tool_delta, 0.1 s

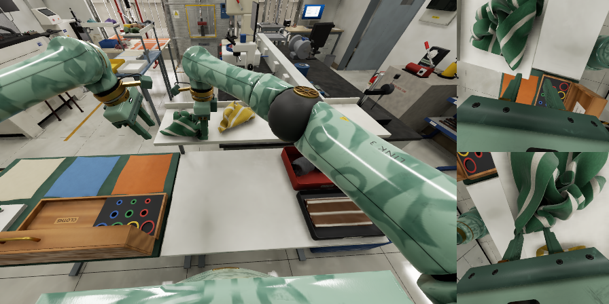R -85 356 439, -4 100 -2, -6 1 100, 41. L -251 307 375, 19 96 18, 7 16 -98, 44. Base. Head -3 48. Camera 688, 0 74 67, 100 0 0

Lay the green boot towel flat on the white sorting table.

R500502507499500500500 L500500500 B500500500 E499500
